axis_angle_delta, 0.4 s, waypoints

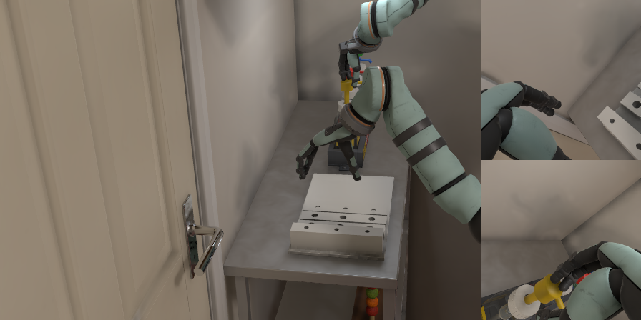R 567 -127 218, 5 -6 -100, 63 -77 8, 31, tips 13 17 104, 20 61 106, 6 61 105. L 489 293 191, 0 0 -100, -100 -9 0, 81, tips 13 10 103, 18 -89 104, 3 -89 105. Base. Camera 121 1466 828, 38 -81 -44, -92 -39 -7

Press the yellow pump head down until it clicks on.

right position: 0.0 0.0 -1.8; rotation: 0.24 0.97 -0.02 0.5; gripper: 3.1; thumb: 0.0 0.0 0.0; index: 0.0 -0.1 0.0; middle: 0.0 0.1 0.1
left position: 0.1 0.0 0.0; rotation: -0.95 -0.13 0.27 0.4
base: 0.0 0.0 0.0
